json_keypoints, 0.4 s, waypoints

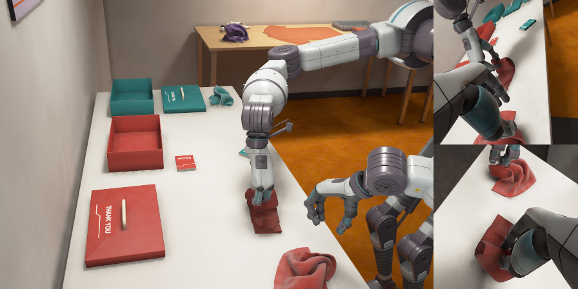R 772 53 71, -10 -35 -93, 26 89 -37, 5, tips 22 46 152, 30 71 154, 6 71 154. L 678 286 117, 1 0 -100, -40 92 0, 41, tips 22 -27 153, 29 -89 155, 6 -89 154. Base. Camera 1248 976 789, -30 -83 -47, -94 33 2
{"right": {"points": [784.0, 96.0, 182.6, 768.9, 42.4, 75.6, 775.4, 64.3, 66.5], "thumb": [22.2, 46.2, 152.2], "index": [29.6, 71.1, 153.7], "middle": [5.6, 71.2, 153.7]}, "left": {"points": [677.6, 285.8, 236.7, 666.2, 313.7, 116.6, 690.5, 257.6, 116.8], "thumb": [21.8, -27.1, 153.5], "index": [29.5, -88.5, 154.9], "middle": [5.9, -88.7, 154.4]}, "base": [0.0, 0.0, 0.000]}

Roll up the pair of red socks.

{"right": {"points": [786.4, 133.3, 165.9, 774.6, 63.9, 68.2, 777.6, 80.8, 57.9], "thumb": [23.2, 56.2, 148.7], "index": [29.5, 64.1, 151.2], "middle": [5.7, 68.8, 152.9]}, "left": {"points": [677.6, 286.5, 236.5, 666.3, 314.1, 116.4, 690.4, 258.3, 116.7], "thumb": [21.6, -26.6, 153.4], "middle": [5.9, -88.6, 154.4]}, "base": [0.0, -0.2, 0.000]}
